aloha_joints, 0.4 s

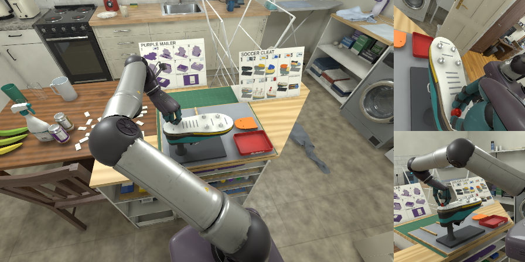R joints -45 58 -65 65 21 107 126, 537 64 230, 0 0 -100, -76 -65 0, 12, tips 15 32 124, 24 59 125, 7 61 125, -10 40 66, -21 39 59. Torso joints 752. Base. Camera 17 131 754, 62 -21 -76, -31 -95 0
[-0.789, 1.010, -1.134, 1.134, 0.368, 1.872, 2.193, 0.13, 0.015, 0.032, 0.124, 0.024, 0.059, 0.125, 0.007, 0.061, 0.125, -0.010, 0.040, 0.066, -0.021, 0.039, 0.059, 0.752, 0.000, 0.000, 0.000]

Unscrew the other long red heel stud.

[-1.047, 0.815, -1.116, 1.474, 0.077, 1.306, 1.650, 0.00, 0.016, 0.043, 0.122, 0.023, 0.057, 0.124, 0.006, 0.055, 0.124, -0.010, 0.040, 0.060, -0.020, 0.039, 0.054, 0.752, 0.000, 0.000, 0.000]
